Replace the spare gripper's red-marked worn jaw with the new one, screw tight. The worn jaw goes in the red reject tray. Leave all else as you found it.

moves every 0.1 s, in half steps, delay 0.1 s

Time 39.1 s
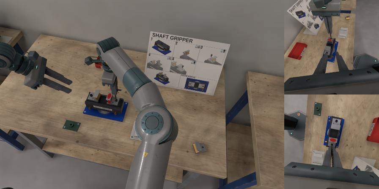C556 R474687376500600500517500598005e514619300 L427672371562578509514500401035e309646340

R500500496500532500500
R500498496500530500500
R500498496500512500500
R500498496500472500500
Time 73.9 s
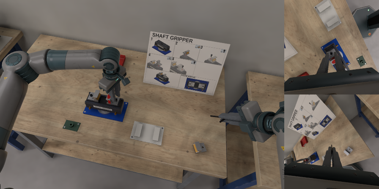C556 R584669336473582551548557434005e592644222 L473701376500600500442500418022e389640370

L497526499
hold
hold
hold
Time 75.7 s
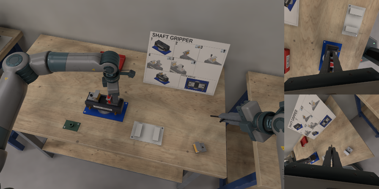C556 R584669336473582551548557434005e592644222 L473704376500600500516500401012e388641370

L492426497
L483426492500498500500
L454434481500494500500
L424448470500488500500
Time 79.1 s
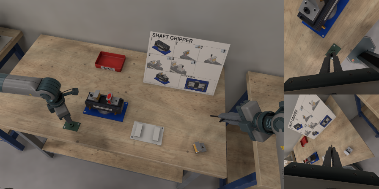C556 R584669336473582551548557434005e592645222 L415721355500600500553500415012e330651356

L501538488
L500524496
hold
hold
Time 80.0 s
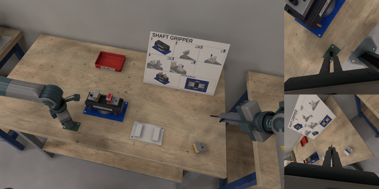C556 R584669336473582551548557434005e592644222 L416728353500600501553500415020e331653356

hold
L499492498
L499478498
L502458499499502498500
L505440502500504496500
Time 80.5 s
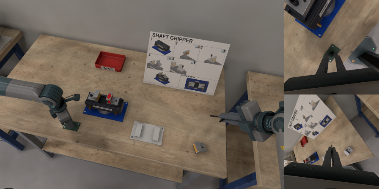C556 R584669336473582551548557434005e592644222 L416727353500600500553500415025e331653356

L516422511501512488509
L530406524501524478500
L547396536502534469515
L556394543501542462500
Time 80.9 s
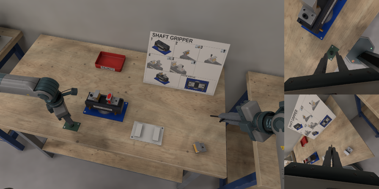C556 R584669336473582551548557434005e592644222 L418716355506600501547498412034e329649355

L562398547502544460508e487478490
L565402548503546457500
L569410553504546455509
L573422557508544453500
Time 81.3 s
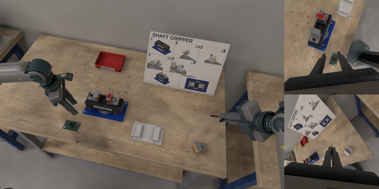C556 R584669336473582551548557434005e592644222 L428699362527596496523490403050e326645353

L580440563510544454508
L585456570512542453500
L589476568514538457505
L586492561514532461500
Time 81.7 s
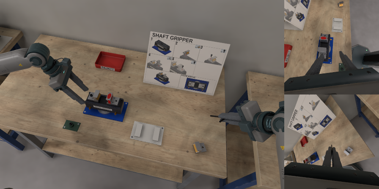C556 R584669336473582551548557434005e592644222 L441688372549586490495491400067e328647355

L571508543511522471500
L551516521
L530518504
L516514497503502497500
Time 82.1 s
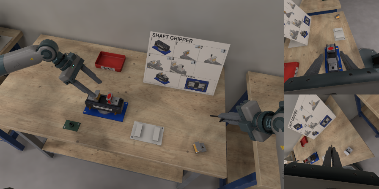C556 R584669336473582551548557434005e592644222 L454688380562577486479499402072e334651358

hold
hold
L501500497
hold
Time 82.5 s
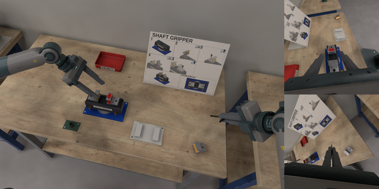C556 R584669336473582551548557434005e592644222 L456690380563576486478500402072e335653359

hold
hold
L521524493e520502511
L543550488
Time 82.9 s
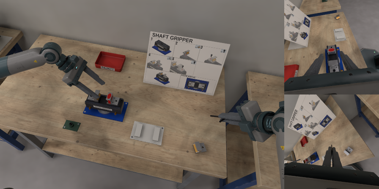C556 R584669336473582551548557434005e592644222 L456690380563576486478500402072e335653359

L559568485
L562570486
L549558487
L535544489
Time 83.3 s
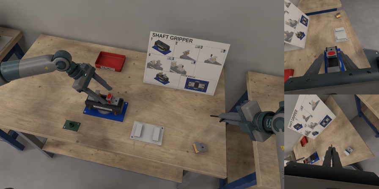C556 R584669336473582551548557434005e592645222 L465701378563577486478500402072e341655361

L519524494
hold
hold
hold
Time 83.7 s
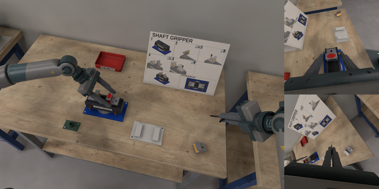C556 R584669336473582551548557434005e592645222 L469706377563576486478500402072e344658363

L499498498500500500460
L499498498500500500460
L499498498500500500460
L499498498500500500490
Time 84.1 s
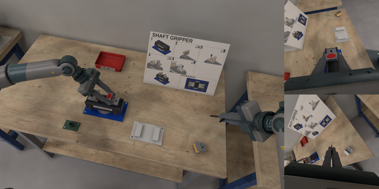C556 R584669336473582551548557434005e592645222 L469706377563576486478500402044e344658363

L499498498500500500490
L499498498500500500490
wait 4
L499482498
L499466498
L499442498
L498424501500498500500
L497412508498494501500
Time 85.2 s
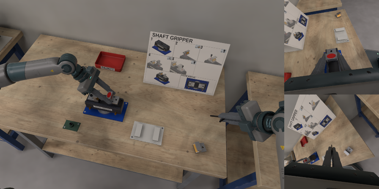C556 R584669336473582551548557434005e592645222 L469702377563577486478500402044e345656363

L495410524499488503500
L493432560499470507500e516458506
L489458594499452512500e520458506
Re500498504 L486488622498438510500e519470505
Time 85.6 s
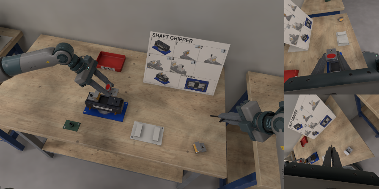C556 R584669336473582551548557434005e592645222 L469689381562578490485499401044e346650364

L483508632501432506500
L483518636503430501500
L481524635504430498500
L480526633505430498500
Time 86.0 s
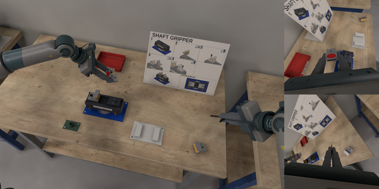C556 R584669336473582551548557433005e592644222 L467689402558581511521498402044e349646364

L481528631505430498500
L481528631505430498500
L479530631505430498500
L478528630505430498500
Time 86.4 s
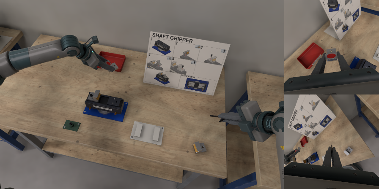C556 R584669336473582551548557434005e592644222 L464694424550580534557500418044e353647366

L476528629505428498500e576506519
L476528629507428497500e587506519
L476528624507430497500
L477534613505438498500
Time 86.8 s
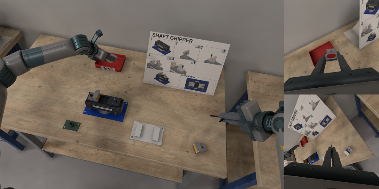C556 R584669336473582551548557434005e592644222 L461699446533578552585500447044e364648369

L480538594505446498500
L485540561504464500500
L489538531
L493526510
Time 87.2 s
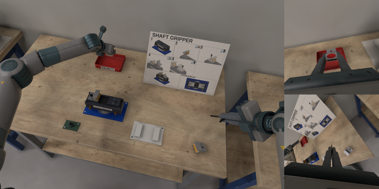C556 R584669336473582551548557433005e592644222 L459705463516577562597500476044e379651370

L497516499
L498506496
hold
hold
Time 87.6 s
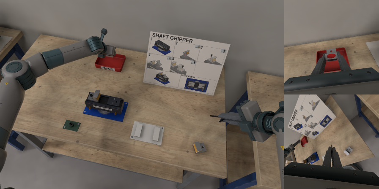C556 R584669336473582551548557434005e592644222 L458709465514577563598500478044e380653371

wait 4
L497494497
hold
hold
hold
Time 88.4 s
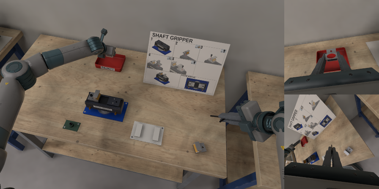C556 R584669336473582551548557434005e592644222 L458710464514577563598500478044e380653371

L493526494
L488558492
L487584490
L490586493
L494570496
